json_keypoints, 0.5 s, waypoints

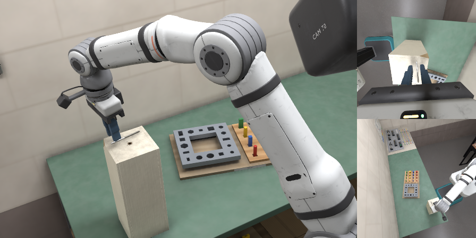R 611 195 1116, 1 -10 -99, 100 4 0, 19. Camera -229 483 1738, 72 -41 -56, -54 -84 -7
{"arm": {"points": [610.2, 207.7, 1235.4, 591.6, 194.5, 1116.0, 630.8, 196.2, 1116.2]}}

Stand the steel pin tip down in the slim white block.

{"arm": {"points": [610.9, 206.1, 1216.6, 593.1, 192.9, 1097.2, 630.6, 194.6, 1097.3]}}
